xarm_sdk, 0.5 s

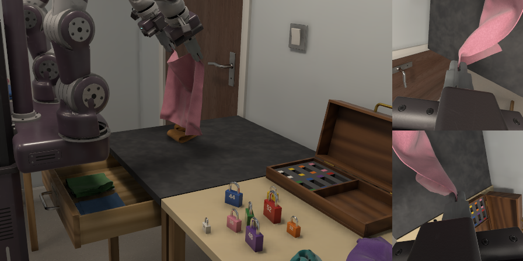R 428 -97 1159, 53 13 -83, 85 -11 52, 2. L 426 94 1159, 54 0 -84, -84 -3 -54, 3. Base. Camera -203 -1276 1363, 45 84 -31, 88 -47 2
right.set_servo_cartesian([428.5, -96.8, 1158.8, 147.9, -9.8, 88.9])
right.set_gripper_position(17)
left.set_servo_cartesian([425.9, 93.5, 1159.3, -147.6, -1.1, -88.7])
left.set_gripper_position(26)
base.move(0.0, 0.0, 0.0)

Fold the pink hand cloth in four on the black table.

right.set_servo_cartesian([428.9, -96.9, 1158.7, 147.9, -9.8, 88.9])
right.set_gripper_position(0)
left.set_servo_cartesian([426.2, 93.6, 1159.1, -147.6, -1.1, -88.7])
left.set_gripper_position(49)
base.move(-55.0, 1.1, -0.2)
